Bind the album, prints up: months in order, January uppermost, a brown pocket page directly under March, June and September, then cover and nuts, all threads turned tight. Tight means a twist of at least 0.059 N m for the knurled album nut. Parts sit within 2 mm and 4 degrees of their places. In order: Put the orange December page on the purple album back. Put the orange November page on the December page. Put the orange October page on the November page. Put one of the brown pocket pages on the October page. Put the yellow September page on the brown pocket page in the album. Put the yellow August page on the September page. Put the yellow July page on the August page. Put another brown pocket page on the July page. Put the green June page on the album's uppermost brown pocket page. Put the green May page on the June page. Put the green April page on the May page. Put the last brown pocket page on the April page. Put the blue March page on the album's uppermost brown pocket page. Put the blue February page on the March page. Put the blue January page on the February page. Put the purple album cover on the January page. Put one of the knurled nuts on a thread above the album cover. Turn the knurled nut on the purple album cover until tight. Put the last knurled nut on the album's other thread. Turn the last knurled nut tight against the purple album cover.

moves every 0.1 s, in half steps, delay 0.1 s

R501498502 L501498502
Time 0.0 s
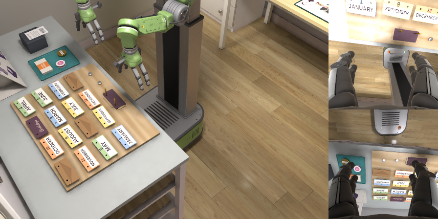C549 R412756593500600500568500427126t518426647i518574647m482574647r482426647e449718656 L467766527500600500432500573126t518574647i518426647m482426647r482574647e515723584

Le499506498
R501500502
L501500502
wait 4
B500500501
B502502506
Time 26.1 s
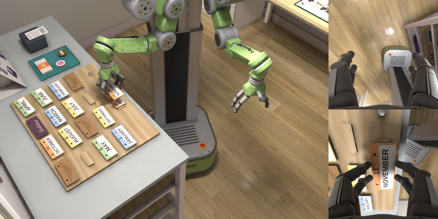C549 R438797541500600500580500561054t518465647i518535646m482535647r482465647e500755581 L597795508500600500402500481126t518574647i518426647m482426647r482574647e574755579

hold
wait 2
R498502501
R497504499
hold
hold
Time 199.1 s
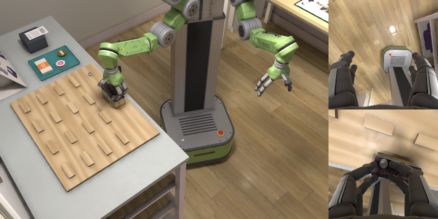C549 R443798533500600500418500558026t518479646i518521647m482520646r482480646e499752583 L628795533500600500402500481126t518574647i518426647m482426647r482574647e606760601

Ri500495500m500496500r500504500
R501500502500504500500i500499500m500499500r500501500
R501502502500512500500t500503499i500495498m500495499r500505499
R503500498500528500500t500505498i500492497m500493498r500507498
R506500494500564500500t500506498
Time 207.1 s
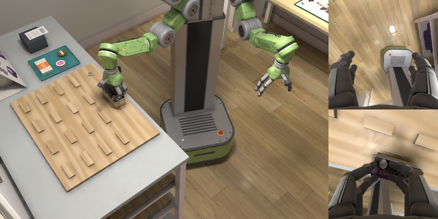C549 R443799533500600500418500558025t518479647i518520646m482520646r482480647e499752583 L628796533500600500402500481126t518574647i518426647m482426647r482574647e606761601

Rt500505500i500496500m500495500r500505500
R501500502500504500500t500502500i500499500m500499500r500501500
R502500499498514501500t500504498i500496498m500496498r500504498
R503500498498528501500t500505498i500494498m500494498r500506498
R506500494500562500500t500506498i500493498m500493498r500507498
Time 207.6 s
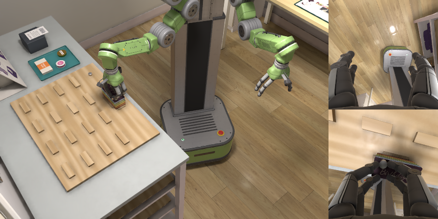C549 R443799533500600500426500567016t518484646i518516646m482513645r482487645e499753583 L628796533500600500402500481126t518574647i518426647m482426647r482574647e606761601

R508498491500596500500
R508498486500612500500
R504498484500614500500
R500498484500614500500i500493498
R496500486500614500500e488508486
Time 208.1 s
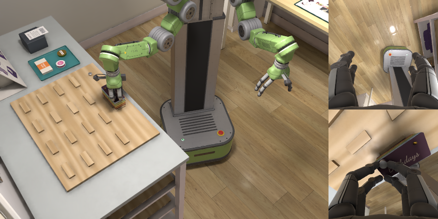C549 R445799528500600500517500599015t518485646i518516646m482509644r482491644e497758580 L628795533500600500402500481126t518574647i518426647m482426647r482574647e606761601

R492500486500614500500e489500488
R490498487500614500500e489498488
R488498491500614500500e490498490
R485498495500614500500e490498490
R485500497500614500500e488502491
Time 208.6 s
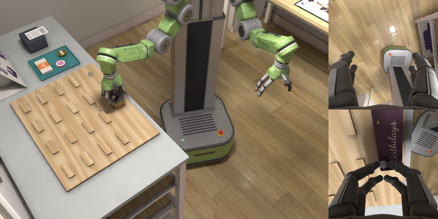C549 R442799525500600501591499541015t518485646i518516646m482509644r482492644e495758577 L628795533500600500402500481126t518574647i518426647m482426647r482574647e606761601

R484498500498614501500e489500493
R484498505498614501500e491500496
R483498507500614500500e491504496
R485500511500614500500e495502499
R487500514501614502500e497500502
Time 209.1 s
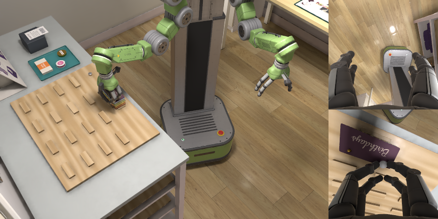C549 R438799526501600500580500440015t518485646i518516646m482509644r482492644e492758576 L628796533500600500402500481126t518574647i518426647m482426647r482574647e606761601

R491498517500614500500e500498504
R495498519500616500500e501504506 Le500498500
R499500519500616500500e505502509
R502500520500614500500e509498511
R507498519500612500500e510498510
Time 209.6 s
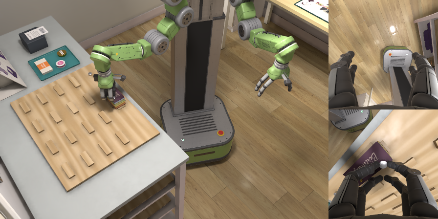C549 R436799530500600500484500401015t518485646i518516646m482509644r482492644e492758577 L628795533500600500402500481126t518574647i518426647m482426647r482574647e606760601

R510498517500614500500e511500512
R512500514500616500500e513502511
R512500514500610500500e512502509
R512498509500594500500
R510498506500572500500t500503499i500494498m500501500r500499500
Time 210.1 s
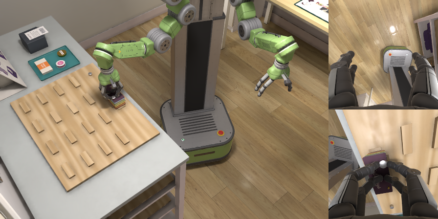C549 R439799534500600500404500472015t518485646i518516646m482509644r482492644e496759580 L628795533500600500402500481126t518574647i518426647m482426647r482574647e606760601

R506500503500540500500i500495498m500502500r500498500
Rm500502501r500498501
Rt501503499
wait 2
Rt501504498m500499499r500501499
Rt500505498i500494498m500498499r500502499
Rm500499499r500501499
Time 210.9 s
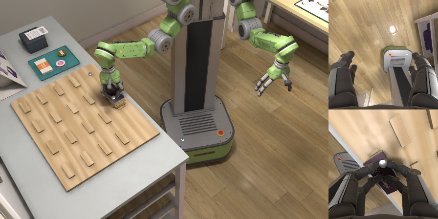C549 R440799534500600500401500489016t518484646i518516646m482510644r482490645e496760581 L628795533500600500402500481126t518574647i518426647m482426647r482574647e606760601

Rt500503499i499495498m500501500r500499500
hold
R501500502500502500500
R503498501500514500500
R505498501500526500500
R504500502500520500500
R501500502
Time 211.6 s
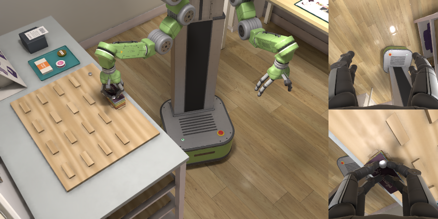C549 R441799534500600500400500501016t518484646i518516646m482511644r482489645e496761581 L628796533500600500402500481126t518574647i518426647m482426647r482574647e606760601

Ri499496499
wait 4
Rt501506498i499492497m500496499r500504499
Rt501507498i499490497m500495498r500505498
Rt500508497i499490496m500495498r500505498
Ri499490497m500496499r500504499
Ri499490497
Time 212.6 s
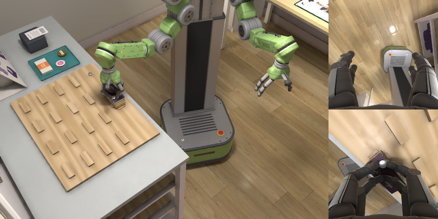C549 R441799534500600500400500502014t518485646i518515646m482507644r482493644e496761581 L628796533500600500402500481126t518574647i518426647m482426647r482574647e606760601

Ri499490497
hold
R501500502500508500500
R504500502500522500500
R504500502500524500500
Ri499490497m500498499r500502499
Rt501508497i499490496m500497498r500503498
